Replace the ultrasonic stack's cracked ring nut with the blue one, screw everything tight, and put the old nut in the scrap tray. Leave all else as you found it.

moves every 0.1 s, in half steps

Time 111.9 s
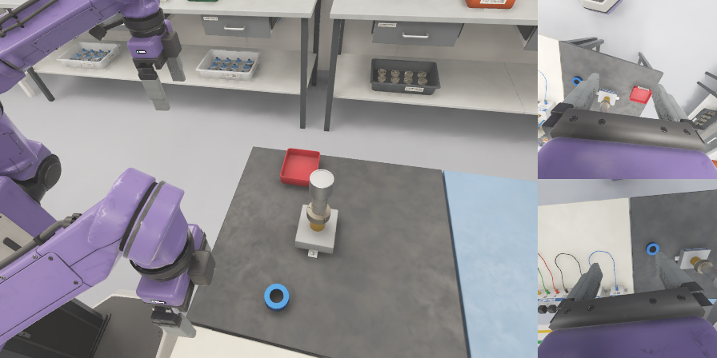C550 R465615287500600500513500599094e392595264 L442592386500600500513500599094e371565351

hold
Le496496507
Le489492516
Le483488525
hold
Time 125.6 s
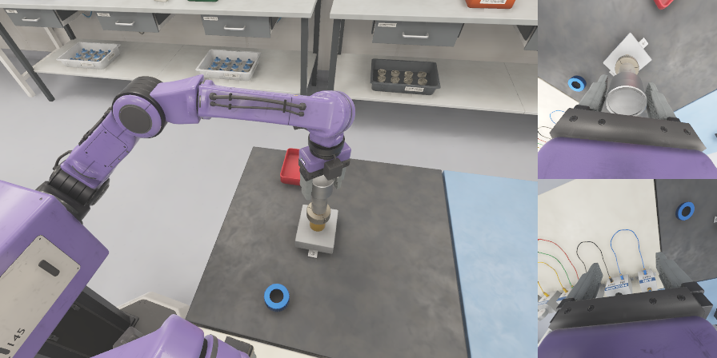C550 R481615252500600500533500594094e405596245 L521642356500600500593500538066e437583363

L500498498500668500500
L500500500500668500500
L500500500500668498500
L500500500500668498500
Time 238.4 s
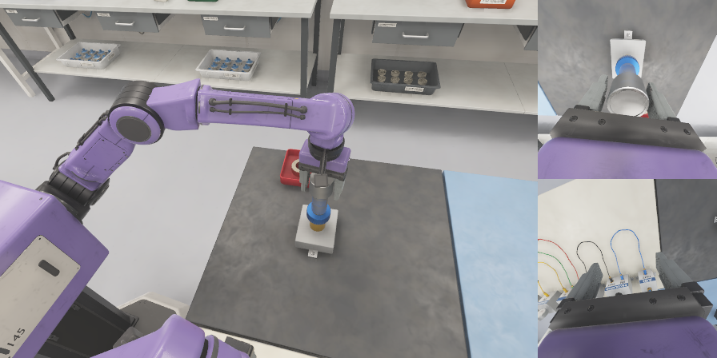C550 R481615252500600500533500594094e405595245 L521643355500600500404500528066e437583358

L498500500500332500500
L500500500500332500500
L500500500500342500500
L500498500500382498500
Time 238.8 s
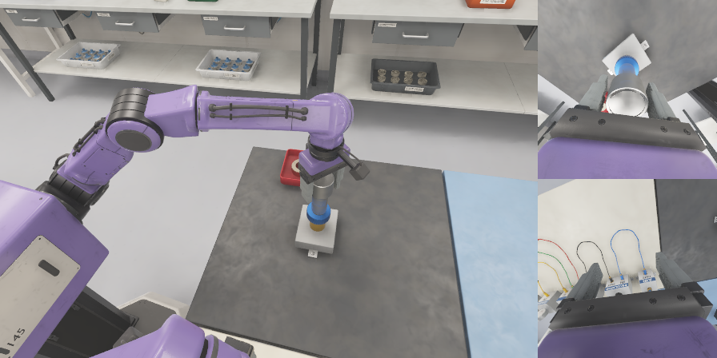C550 R481615252500600500533500594094e405595245 L521643356500600500417499444066e437583353

L500498500
hold
L500498500500490500500
hold
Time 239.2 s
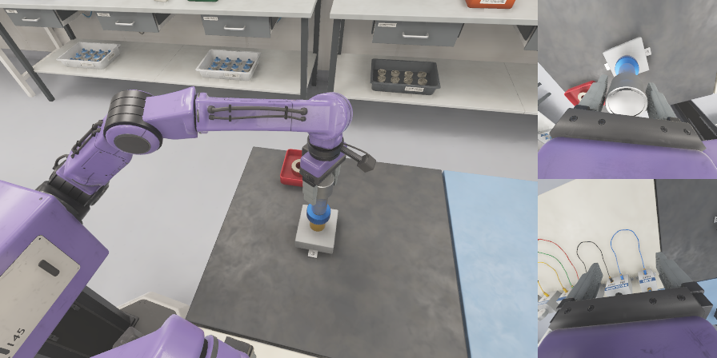C550 R481615252500600500533500594094e405595245 L521643355500600500430500428066e437583351

hold
hold
L500500500500500500460
L500500500500500500460
L500500500500500500460
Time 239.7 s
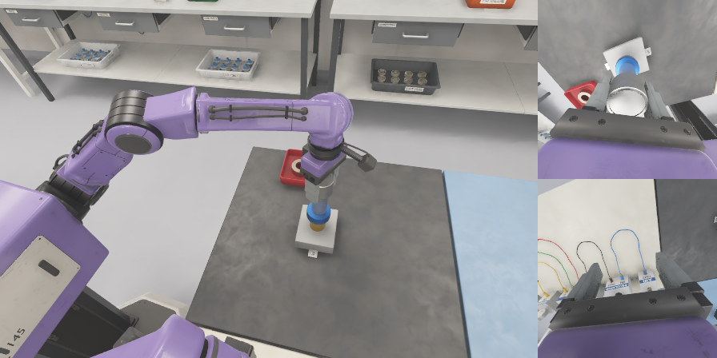C550 R481615252500600500533500594094e405595245 L521643356500600500430500428054e437583352

L500500500500500500490
L500500500500508500490
L498500500500550500490
L498500500500598500500
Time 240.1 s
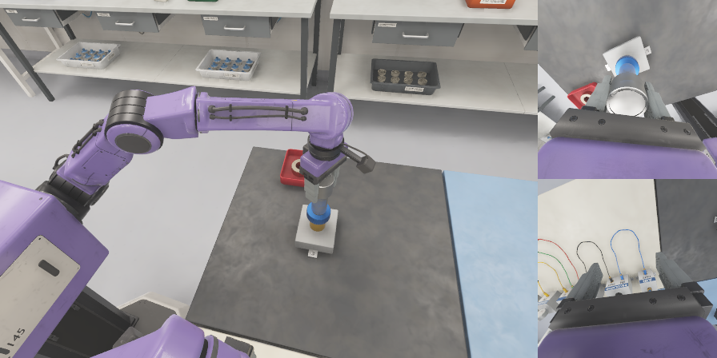C550 R481615252500600500533500594094e405595245 L521643356500600500422500437054e437583352

L500500500500638500500
L500500500500658500500
L500500500500664500500
L500500500500666500500
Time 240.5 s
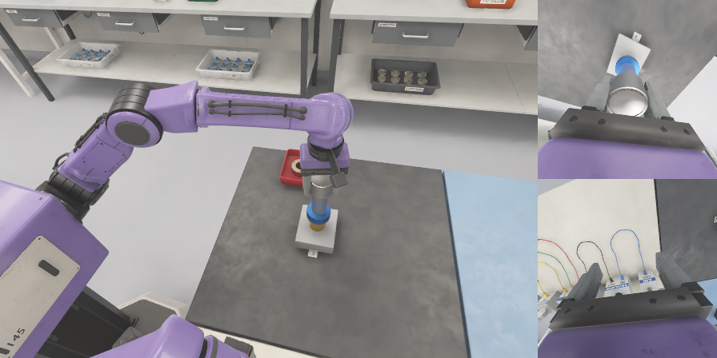C550 R481615252500600500533500594094e405595245 L521643356500600500401500513054e437583356

L500500500500668500500
L500500500500668500500
L500500500500670500500
L500500498500668502500
